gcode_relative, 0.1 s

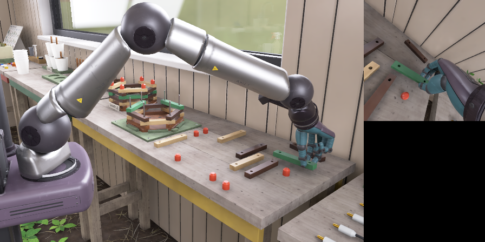R 690 -182 35, 0 0 -100, 95 32 0, 15, tips 15 35 125, 22 65 125, 3 65 125, -10 40 66, -22 39 60. Base. Camera 91 -819 422, 34 88 -32, 93 -36 -1

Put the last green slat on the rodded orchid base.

G91 G1 X-8.6 Y15.5 Z8.6 A0.0 B0.0 C2.7 S0.4
